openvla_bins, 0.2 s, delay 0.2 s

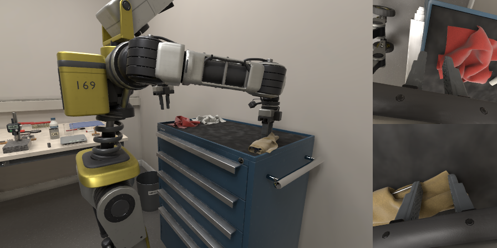R 337 57 746, -3 98 18, 68 -11 73, 40. L -122 -98 1016, 7 96 25, 82 -20 53, 25. Base. Camera 614, 0 -98 -20

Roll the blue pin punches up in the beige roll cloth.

126 129 126 128 128 128 94 128 128 128 128 128 128 59 128 128 128
